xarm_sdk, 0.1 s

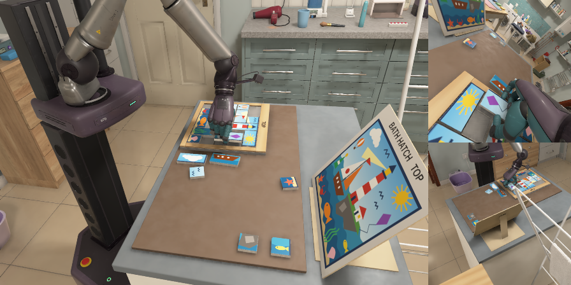R 467 176 35, 0 0 -100, 39 -92 0, 23, tips 16 21 107, 17 72 107, 7 45 63, -10 43 56, -22 42 51. Camera 883 -477 579, -48 66 -58, 83 55 -5
arm.set_servo_cartesian([466.7, 176.0, 35.5, -179.9, -0.1, 23.0])
arm.set_gripper_position(201)
arm.move_thumb(16.3, 20.8, 106.6)
arm.move_index(16.7, 72.0, 107.1)
arm.move_middle(6.6, 45.0, 62.5)
arm.move_ring(-10.3, 42.8, 55.8)
arm.move_little(-22.0, 41.7, 50.9)

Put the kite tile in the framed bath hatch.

arm.set_servo_cartesian([464.1, 176.2, 27.7, -179.9, -0.1, 23.0])
arm.set_gripper_position(68)
arm.move_thumb(17.0, 30.4, 104.1)
arm.move_index(17.7, 62.8, 104.0)
arm.move_ring(-10.5, 43.0, 55.7)
arm.move_little(-21.6, 41.7, 50.7)
